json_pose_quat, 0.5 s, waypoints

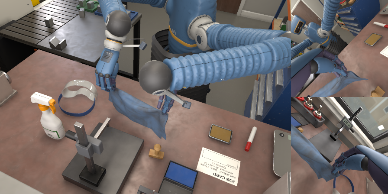R 652 491 178, -2 -3 -100, 74 67 -4, 0, tips 14 30 144, 22 43 142, 7 43 143, -10 41 138. L 506 658 178, 2 1 -100, 74 67 2, 0, tips 15 -31 144, 22 -43 142, 7 -43 143, -10 -41 138. Camera 782 1090 769, -28 -63 -73, -93 37 4
{"right": {"position": [0.652, 0.491, 0.178], "rotation": [0.006, -0.403, -0.915, 0.017], "gripper": 0.000, "thumb": [0.014, 0.030, 0.144], "index": [0.022, 0.043, 0.142], "middle": [0.007, 0.043, 0.143], "ring": [-0.010, 0.041, 0.138]}, "left": {"position": [0.506, 0.658, 0.178], "rotation": [0.005, 0.407, 0.914, 0.010], "gripper": 0.000, "thumb": [0.015, -0.031, 0.144], "index": [0.022, -0.043, 0.142], "middle": [0.007, -0.043, 0.143], "ring": [-0.010, -0.041, 0.138]}}

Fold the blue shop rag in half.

{"right": {"position": [0.640, 0.474, 0.168], "rotation": [0.004, -0.408, -0.913, 0.014], "thumb": [0.016, 0.047, 0.143], "index": [0.020, 0.036, 0.139], "middle": [0.006, 0.037, 0.140]}, "left": {"position": [0.489, 0.643, 0.168], "rotation": [0.007, 0.405, 0.914, 0.013], "thumb": [0.016, -0.048, 0.143], "index": [0.020, -0.037, 0.138], "middle": [0.006, -0.037, 0.140]}}
